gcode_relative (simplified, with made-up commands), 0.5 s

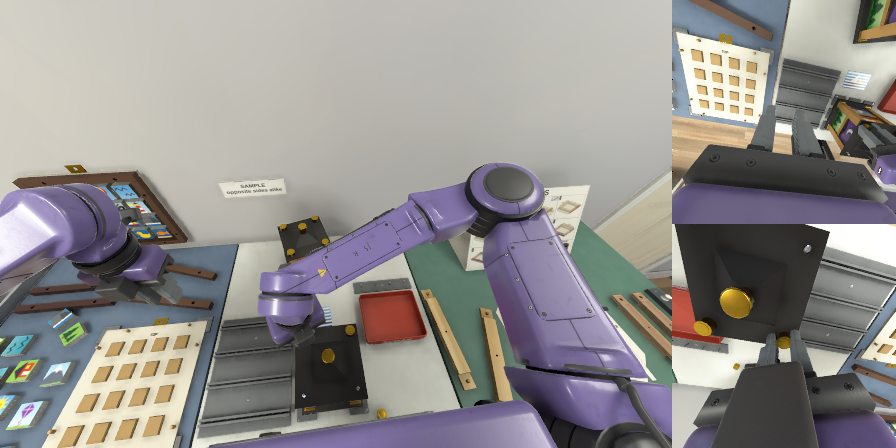R 286 46 183, 0 0 -100, -38 93 0, 20. L 349 290 302, 0 0 -100, 1 -100 0, 26. Base. Camera 129 -9 704, 67 -8 -74, -11 -99 0

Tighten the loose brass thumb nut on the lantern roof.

T1 G91 G1 X-0.1 Y0.1 Z0.0 A0.1 B0.0 C-55.5 S15.7
